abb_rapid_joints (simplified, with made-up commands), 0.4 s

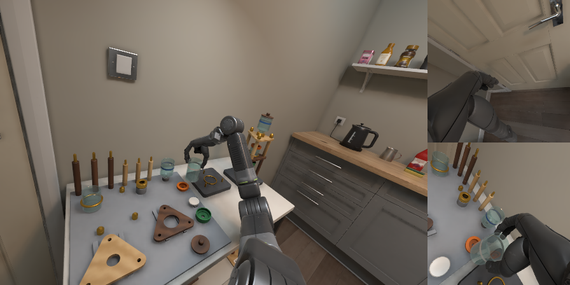R joints 19 66 50 88 69 -103 -21, 388 -639 148, 0 0 -100, 100 -1 0, 51, tips 15 12 125, 24 77 125, 6 77 125, -10 40 58, -22 40 53. L joints 124 16 -53 77 64 -115 50, 568 79 383, 0 0 -100, -100 0 0, 96, tips 15 12 123, 21 -106 124, 4 -106 125, -13 -107 122, -28 -104 102. Torso joints 129. Base. Head -68 17. Camera 163 -90 495, 27 -89 -38, -90 -37 23
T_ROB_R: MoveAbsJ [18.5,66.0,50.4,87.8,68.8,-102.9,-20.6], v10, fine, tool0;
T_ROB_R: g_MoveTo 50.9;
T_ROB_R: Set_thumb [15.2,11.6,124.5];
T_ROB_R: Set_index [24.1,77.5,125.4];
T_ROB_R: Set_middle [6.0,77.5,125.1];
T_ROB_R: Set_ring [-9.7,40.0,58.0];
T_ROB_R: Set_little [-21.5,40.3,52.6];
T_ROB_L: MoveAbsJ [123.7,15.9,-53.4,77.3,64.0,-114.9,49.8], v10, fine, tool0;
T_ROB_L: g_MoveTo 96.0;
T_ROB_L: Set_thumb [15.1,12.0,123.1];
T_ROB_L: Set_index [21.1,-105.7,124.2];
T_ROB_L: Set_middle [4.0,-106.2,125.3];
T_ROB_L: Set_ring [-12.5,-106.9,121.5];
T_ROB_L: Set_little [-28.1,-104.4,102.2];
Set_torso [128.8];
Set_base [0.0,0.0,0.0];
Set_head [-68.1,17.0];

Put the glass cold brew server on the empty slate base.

T_ROB_R: MoveAbsJ [16.8,69.4,58.1,69.3,65.7,-102.7,-38.8], v300, fine, tool0;
T_ROB_R: g_MoveTo 36.1;
T_ROB_R: Set_thumb [16.1,29.7,122.5];
T_ROB_R: Set_index [23.0,68.2,124.2];
T_ROB_R: Set_middle [6.0,68.1,123.0];
T_ROB_R: Set_ring [-9.8,40.5,57.5];
T_ROB_R: Set_little [-21.3,40.8,51.9];
T_ROB_L: MoveAbsJ [123.6,16.0,-53.4,77.3,64.0,-114.9,49.8], v10, fine, tool0;
Set_head [-68.0,17.1];
